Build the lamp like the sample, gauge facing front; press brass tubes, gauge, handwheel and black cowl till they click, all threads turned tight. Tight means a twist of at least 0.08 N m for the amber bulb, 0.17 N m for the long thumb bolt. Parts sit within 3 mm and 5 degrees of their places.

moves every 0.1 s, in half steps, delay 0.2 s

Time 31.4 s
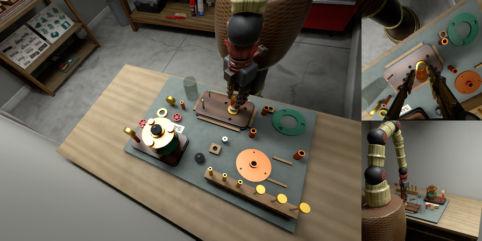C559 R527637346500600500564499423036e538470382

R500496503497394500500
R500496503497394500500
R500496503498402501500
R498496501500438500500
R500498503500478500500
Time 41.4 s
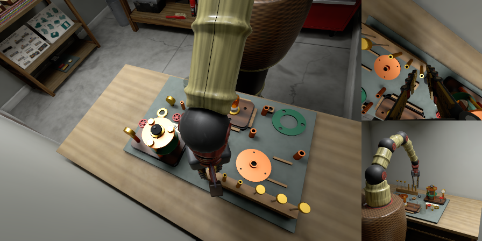C559 R499634281500600500401500483026e527496357

hold
hold
hold
hold
hold
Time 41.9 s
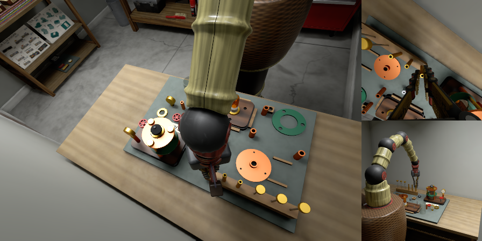C559 R499634281500600500401500483009e527496357

R500492503
R500470503
R500442503
R501414504
R503402510
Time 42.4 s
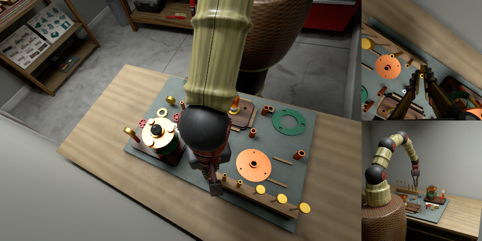C559 R499632281500600500401500483008e527495358

R509406529
R516420554
R524448576
R528474591
R530494599
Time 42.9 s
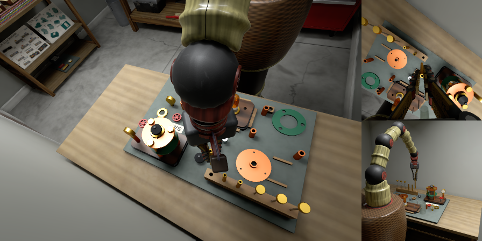C559 R501609288499600499401499483008e531478367

R530498599502500499500
R530500599503500495500
R532500598502500490500
R531506597502500490500
R530516592502500490500
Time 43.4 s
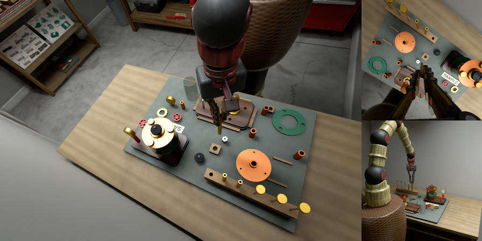C559 R510608314501600500401501483008e535464382

R524532576502500490500
R519548557502500490500
R512552534502500490500
R506548516502500490500
R501534507502500490500
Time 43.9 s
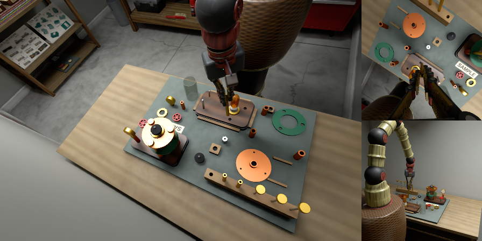C559 R516617334510599501402510483008e534462389

R501522507501500492500
R502508506
hold
hold
hold
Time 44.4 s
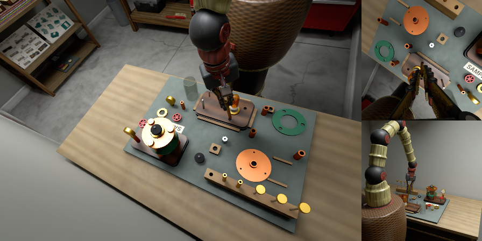C559 R517625335517599502403517483008e530468384

R500502500
R500510500501500502500
R500512503
R501508504
R501504504
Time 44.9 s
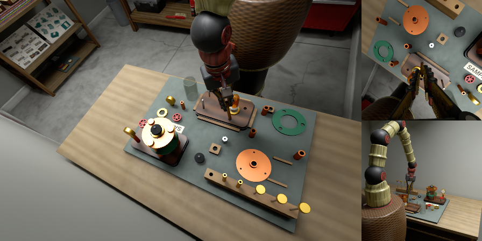C559 R517626334516599503403516483008e530469383

R500502503
R498500501
R497500503
R497500503
R500500503498500501500
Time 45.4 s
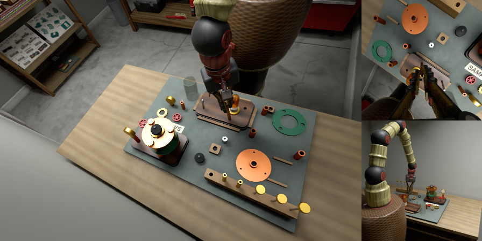C559 R517628334516599503403516483008e529470382

R507498502496500508500
R515498506496500517500
R522496508497500521500
R522498508497500521500
R514498504
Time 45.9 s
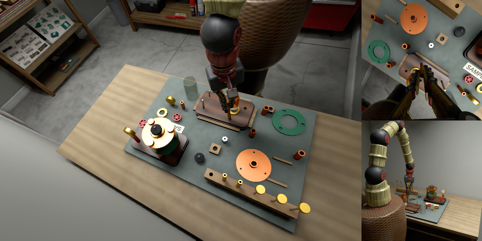C559 R519629335508600501402508483008e532469382

R505498503500500503500
hold
hold
R501500504498500501500
R504506505498500504500
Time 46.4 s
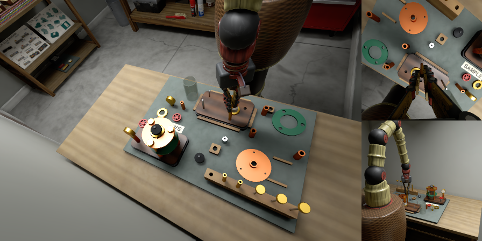C559 R521629335501600500401501483008e537468382

R504508505
R503508503
R500514503
R500518503
hold
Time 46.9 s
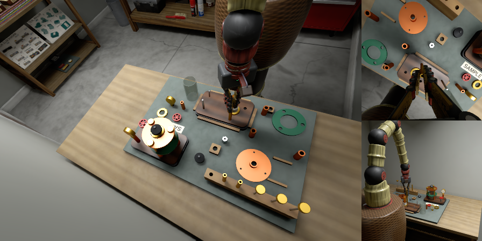C559 R522630335499600499401499483008e538468381

hold
R498510504
R498504504
R498498504
R500494503
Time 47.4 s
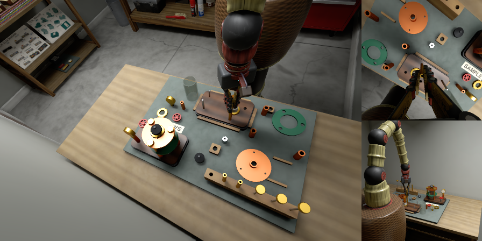C559 R522630335499600500401499483008e538469381

R500492503
hold
hold
R501496504
hold
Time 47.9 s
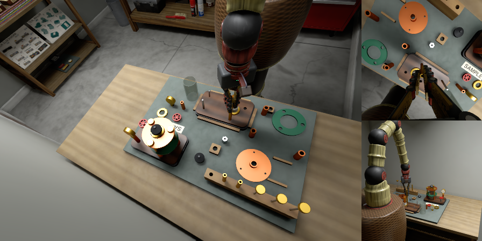C559 R522630335500600499401500483008e538468382

hold
hold
R501496504500500500518
hold
hold
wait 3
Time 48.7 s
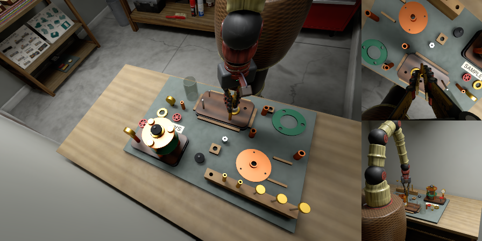C559 R522630335499600499401499483008e538468382

hold
hold
R498486501
R497456500
R496436485
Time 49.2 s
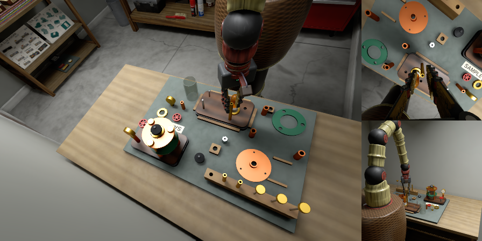C559 R522630335499600499401499483026e538468382

R490440454500498500500
R483460423
R478482401
R477496394500498500500
R478500396500496500500
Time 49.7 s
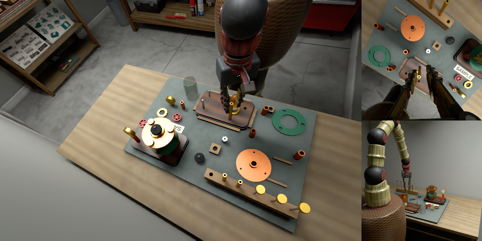C559 R520618326499600499402499482026e539464384

R478498399
R480498400497496500500
R479500403
R480504407
R482508419498498501500
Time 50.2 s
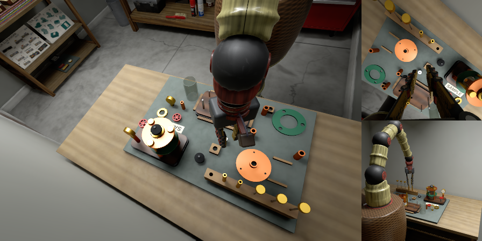C559 R513619297500600501402500479026e536476369

R486514436
R491518458
R496520483497500500500
R499516498
hold
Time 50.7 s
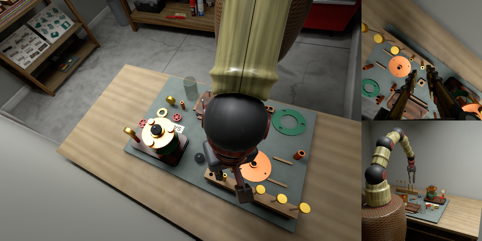C559 R509623277500600501402500478026e534490358

hold
R501496502
hold
hold
R500508503
